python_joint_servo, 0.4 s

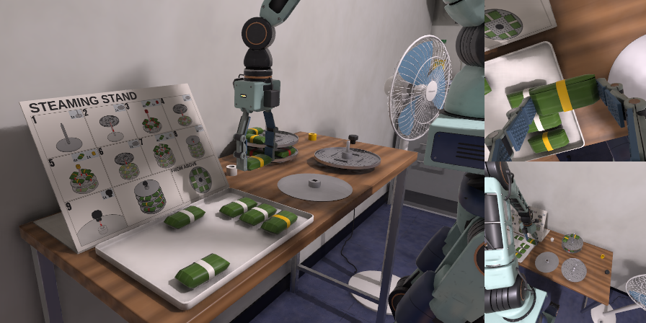R joints -27 35 -3 109 3 36 30, 454 193 110, 0 1 -100, -15 -99 -1, 89. Torso joints 403. Base. Camera 11 917 379, 53 -79 -31, -83 -56 1
arm.servo_j([-0.463, 0.608, -0.047, 1.911, 0.054, 0.622, 0.528])
arm.gripper.move(0.089)
torso.move(0.403)
base.move(0.000, 0.000, 0.000)

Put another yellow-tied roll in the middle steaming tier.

arm.servo_j([-0.238, 0.582, -0.046, 1.928, 0.049, 0.632, 0.299])
arm.gripper.move(0.084)
